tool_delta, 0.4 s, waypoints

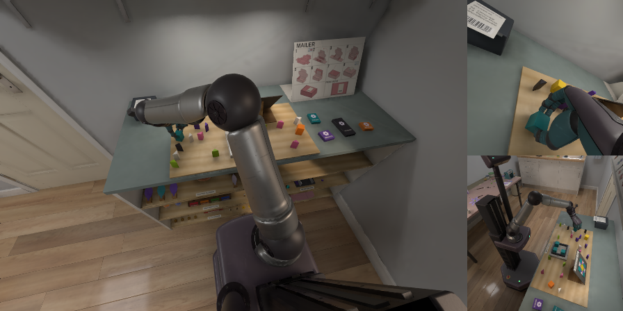R -260 541 520, 0 100 0, 22 0 98, 29, tips 15 23 125, 24 66 126, 6 66 126, -10 40 66, -22 39 59. Base. Head -12 54. Camera 1417, 0 81 58, 100 0 0

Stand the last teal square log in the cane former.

R497500481500500500484t501509498i499496499m500496498r500500497l501500497 B500500500
